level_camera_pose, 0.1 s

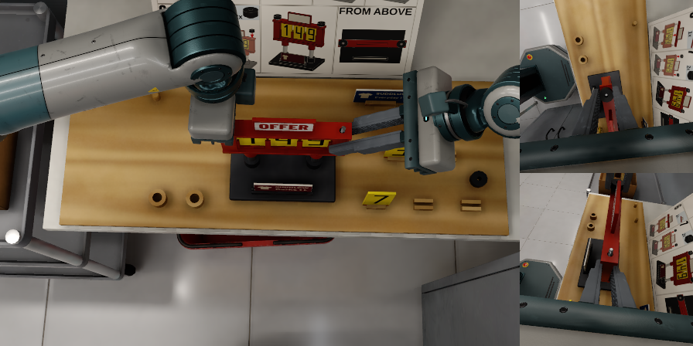R 92 895 270, -74 67 2, 3 0 100, 15. L -69 830 275, 0 100 0, 6 0 100, 24. Base. Camera 1040, -3 97 24, 100 3 0
R523724318426567502503500600015 L483708319500600500506500600024 B500500500

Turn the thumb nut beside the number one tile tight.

R523724318426567502503500600000 L483708319500600500551500586000
